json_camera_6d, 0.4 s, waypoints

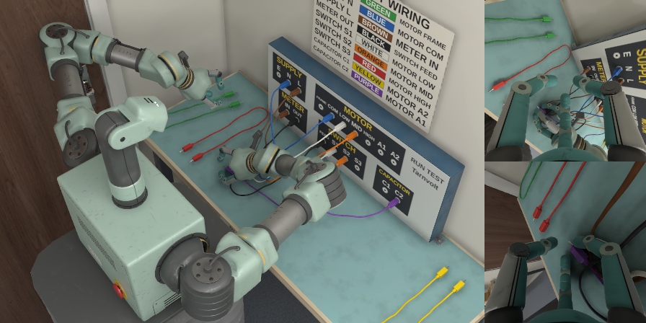R -49 12 1850, -55 6 84, 50 82 27, 30, tips 0 -22 146, 20 12 146, -20 12 146. L -75 -192 1800, 49 17 85, 53 -84 -14, 30, tips 0 23 147, 20 -11 146, -20 -11 147. Base. Camera 1411, -3 -67 -75
{"right": {"position": [-0.049, 0.012, 1.850], "rotation": [0.673, -0.565, 0.478, 0.500, 0.823, 0.270], "gripper": 0.030, "thumb": [0.000, -0.022, 0.146], "index": [0.020, 0.012, 0.146], "middle": [-0.020, 0.012, 0.146]}, "left": {"position": [-0.075, -0.192, 1.800], "rotation": [-0.690, -0.524, 0.500, 0.530, -0.836, -0.144], "gripper": 0.030, "thumb": [0.000, 0.023, 0.147], "index": [0.020, -0.011, 0.146], "middle": [-0.020, -0.011, 0.147]}, "base": [0.000, 0.000, 0.000]}

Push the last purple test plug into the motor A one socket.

{"right": {"position": [-0.052, 0.030, 1.839], "rotation": [0.597, -0.610, 0.521, 0.541, 0.786, 0.300], "gripper": 0.030, "thumb": [0.000, -0.023, 0.146], "index": [0.021, 0.011, 0.145], "middle": [-0.020, 0.012, 0.146]}, "left": {"position": [-0.075, -0.192, 1.799], "rotation": [-0.690, -0.524, 0.499, 0.530, -0.836, -0.145], "gripper": 0.030, "thumb": [0.000, 0.022, 0.146], "index": [0.019, -0.011, 0.146], "middle": [-0.019, -0.012, 0.146]}, "base": [0.000, 0.000, 0.000]}
